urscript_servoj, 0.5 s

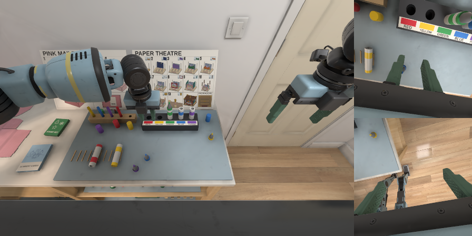R joints 108 66 -77 121 -82 102 -124, 390 -313 1096, 1 0 -100, 0 -100 0, 110. L joints 105 28 -96 95 85 -81 67, 503 113 965, 6 -1 -100, -1 -100 1, 33. Torso joints 479. Base. Head 0 50. Camera 139 0 1396, 64 0 -77, 0 -100 0
servoj([1.8891, 1.1527, -1.3359, 2.1078, -1.4232, 1.7833, -2.1689]) # right
rq_move(0) # right
servoj([1.8347, 0.4910, -1.6838, 1.6555, 1.4838, -1.4179, 1.1669]) # left
rq_move(179) # left
set_torso([0.479])
set_base([0.000, 0.000, 0.0000])
set_head([0.0000, 0.8747])

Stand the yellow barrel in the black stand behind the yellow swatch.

servoj([1.8956, 1.1534, -1.3314, 2.1094, -1.4195, 1.7878, -2.1670]) # right
servoj([1.7769, 0.5675, -1.6961, 1.4922, 1.7723, -1.5894, 0.9103]) # left
set_torso([0.478])
